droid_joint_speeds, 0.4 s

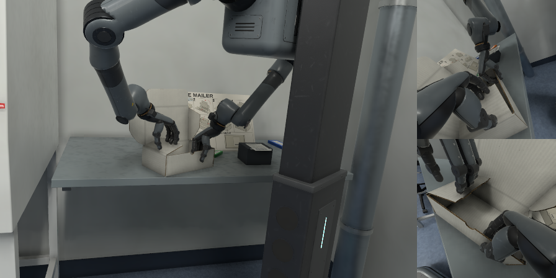R joints 38 56 -100 100 -1 -32 114, 401 -131 845, -22 24 -94, 97 5 -22, 0, tips 18 40 122, 24 54 122, 6 54 122, -13 52 120. L joints 53 43 -100 77 -27 25 73, 453 7 914, -1 -18 -98, 1 98 -18, 47, tips 16 -16 123, 27 -83 125, 6 -78 124, -15 -78 121. Torso joints 872. Base. Camera -469 832 1224, 64 -74 -22, -74 -67 8

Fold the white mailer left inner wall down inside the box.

[0.00, 0.00, 0.00, 0.00, 0.00, 0.00, 0.00, 1.00, 0.000, 0.000, 0.000, 0.000, 0.000, 0.000, 0.000, 0.000, 0.000, 0.000, 0.000, 0.000, -0.02, 0.02, 0.02, 0.00, 0.00, 0.02, -0.03, 0.43, 0.000, 0.012, 0.000, 0.000, -0.007, 0.000, 0.000, -0.012, 0.000, 0.001, -0.013, 0.000, 0.000, 0.000, 0.000, 0.000]
